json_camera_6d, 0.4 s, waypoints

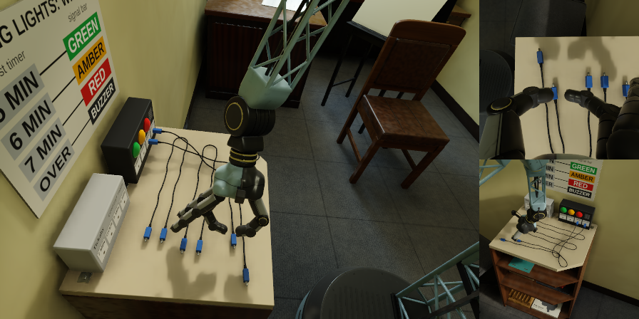R -20 174 643, -15 95 29, -99 -15 -1, 18, tips 0 -21 158, 30 124 157, 0 19 160, -30 125 157. Camera 628, 11 -69 -71
{"arm": {"position": [-0.020, 0.174, 0.643], "rotation": [-0.037, 0.288, -0.957, -0.988, -0.152, -0.007], "gripper": 0.018, "thumb": [0.000, -0.021, 0.158], "index": [0.030, 0.124, 0.157], "middle": [0.000, 0.019, 0.160], "ring": [-0.030, 0.125, 0.157]}}

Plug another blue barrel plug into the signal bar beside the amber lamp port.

{"arm": {"position": [-0.094, 0.168, 0.653], "rotation": [-0.024, 0.192, -0.981, -0.944, -0.328, -0.041], "gripper": 0.018, "thumb": [0.000, -0.022, 0.158], "index": [0.030, 0.124, 0.158], "middle": [0.000, 0.019, 0.160], "ring": [-0.030, 0.125, 0.157]}}
